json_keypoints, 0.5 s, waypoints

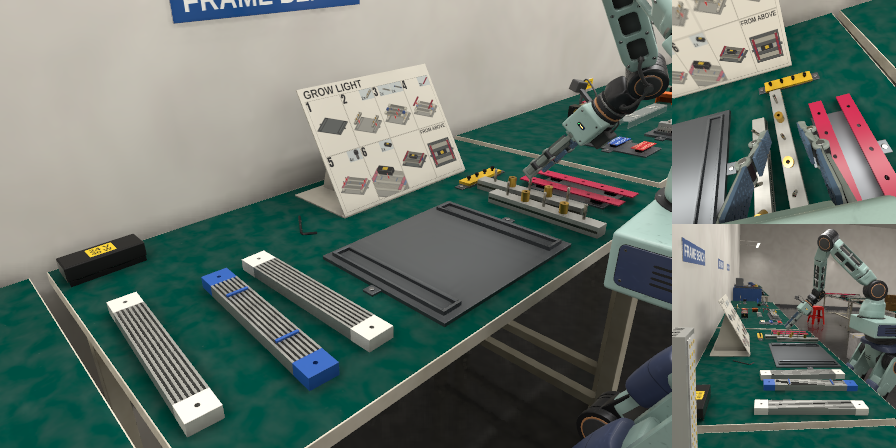R 422 -293 887, 65 -1 -76, -4 -100 -1, 48. Base. Camera -105 794 1302, 67 -60 -43, -68 -73 -5
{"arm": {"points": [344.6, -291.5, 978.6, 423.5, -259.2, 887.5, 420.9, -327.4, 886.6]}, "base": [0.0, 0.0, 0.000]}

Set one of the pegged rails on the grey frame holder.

{"arm": {"points": [341.4, -286.2, 915.7, 431.9, -259.9, 835.9, 429.8, -318.5, 835.7]}}
